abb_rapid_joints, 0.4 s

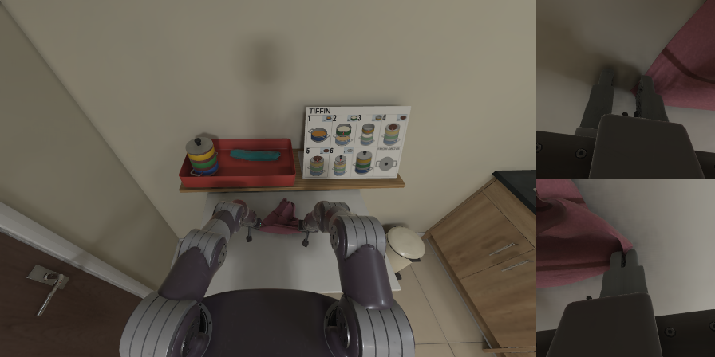R joints 1 74 48 38 8 3 -2, 527 -195 42, 31 0 -95, -11 -99 -4, 2. L joints -12 100 5 50 2 7 -2, 563 78 17, 29 -7 -95, -22 -97 0, 26. Torso joints 891. Base. Head 0 48. Camera 22 0 1015, 67 0 -74, 0 -100 0
T_ROB_R: MoveAbsJ [0.9,73.6,47.6,38.4,8.1,2.5,-2.5], vmax, fine, tool0;
T_ROB_R: g_MoveTo 2.0;
T_ROB_L: MoveAbsJ [-12.4,99.8,5.5,49.8,1.9,7.4,-2.4], vmax, fine, tool0;
T_ROB_L: g_MoveTo 25.5;
Set_torso [890.6];
Set_base [0.0,0.0,0.0];
Set_head [-0.1,48.0];

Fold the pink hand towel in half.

T_ROB_R: MoveAbsJ [2.1,74.2,44.3,43.0,4.0,1.1,1.1], vmax, fine, tool0;
T_ROB_R: g_MoveTo 0.0;
T_ROB_L: MoveAbsJ [-12.4,100.3,5.3,49.3,1.2,7.5,-1.6], vmax, fine, tool0;
